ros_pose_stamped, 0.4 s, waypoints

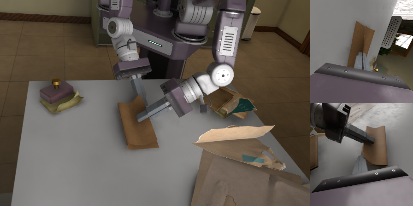R 426 216 18, 34 66 -66, 89 -46 0, 0. L 497 253 26, 58 -56 -59, 42 -41 81, 2. Camera 1051 521 559, -73 -31 -61, -49 86 16
right_pose: {position: {x: 0.4262, y: 0.2163, z: 0.0177}, orientation: {x: -0.778, y: -0.475, z: -0.351, w: 0.213}}
right_gripper: {position: 0.0000}
left_pose: {position: {x: 0.4970, y: 0.2534, z: 0.0261}, orientation: {x: 0.820, y: 0.348, z: 0.177, w: 0.419}}
left_gripper: {position: 0.0017}

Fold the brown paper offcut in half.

right_pose: {position: {x: 0.4261, y: 0.2166, z: 0.0148}, orientation: {x: -0.779, y: -0.476, z: -0.348, w: 0.212}}
right_gripper: {position: 0.0004}
left_pose: {position: {x: 0.4958, y: 0.2546, z: 0.0158}, orientation: {x: 0.819, y: 0.347, z: 0.178, w: 0.420}}
left_gripper: {position: 0.0000}
